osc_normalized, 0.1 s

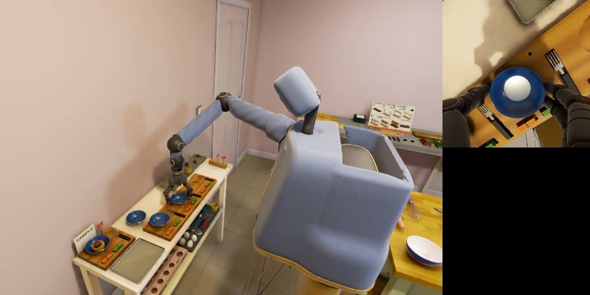R 685 -157 51, 0 0 -100, -67 -74 0, 103, tips 0 -64 177, 15 62 178, -15 62 178. Base. Camera 74 839 994, 30 -84 -46, -93 -36 5

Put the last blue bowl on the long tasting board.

[0.000, 0.000, 0.000, 0.000, 0.000, 0.000, -0.47, 0.000, 0.000, 0.000, 0.000, 0.000, 0.000, 0.000, 0.000, 0.000, 0.000, 0.000, 0.000]
